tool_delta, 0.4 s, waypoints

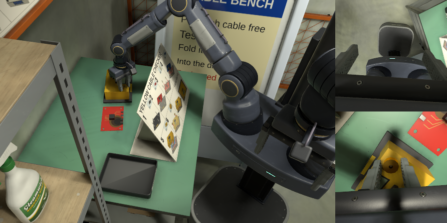R -165 905 970, 0 100 0, -72 0 -69, 32. L 252 477 299, 0 100 0, -75 0 66, 110. Base. Camera 987, 3 74 67, 100 -4 0

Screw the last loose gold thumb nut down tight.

R500500500501500501468 L500500500500500500500 B500500500
